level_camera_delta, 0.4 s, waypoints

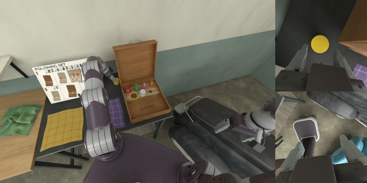R 404 498 137, 0 100 0, 93 0 -36, 94. L -213 718 674, 32 93 18, 52 -2 -85, 66. Base. Head 21 54. Camera 801, 0 81 59, 100 0 0

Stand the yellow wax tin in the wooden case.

R500500500 L514539512501500500500 B500500500
